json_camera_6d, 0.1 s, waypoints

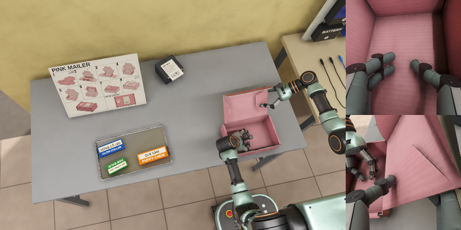R 437 -68 1375, -80 39 44, -19 -88 44, 25, tips 0 -20 144, 12 22 146, -12 21 146. L 381 126 1423, 61 -2 79, 25 95 -17, 24, tips 0 20 145, 12 -21 147, -12 -21 147. Base. Camera 2185, 1 -38 -93
{"right": {"position": [0.437, -0.068, 1.375], "rotation": [-0.563, -0.269, -0.782, -0.189, -0.879, 0.438], "gripper": 0.025, "thumb": [0.000, -0.020, 0.144], "index": [0.012, 0.022, 0.146], "middle": [-0.012, 0.021, 0.146]}, "left": {"position": [0.381, 0.126, 1.423], "rotation": [0.753, -0.298, -0.587, 0.249, 0.954, -0.165], "gripper": 0.024, "thumb": [0.000, 0.020, 0.145], "index": [0.012, -0.021, 0.147], "middle": [-0.012, -0.021, 0.147]}, "base": [0.000, 0.000, 0.000]}

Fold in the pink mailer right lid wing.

{"right": {"position": [0.435, -0.076, 1.389], "rotation": [-0.566, -0.267, -0.780, -0.185, -0.881, 0.436], "gripper": 0.045, "thumb": [0.000, -0.036, 0.146], "index": [0.012, 0.029, 0.147], "middle": [-0.012, 0.028, 0.147]}, "left": {"position": [0.381, 0.132, 1.430], "rotation": [0.754, -0.297, -0.586, 0.243, 0.955, -0.171], "gripper": 0.037, "thumb": [0.000, 0.033, 0.148], "index": [0.012, -0.021, 0.147], "middle": [-0.012, -0.021, 0.147]}, "base": [0.000, 0.000, 0.000]}
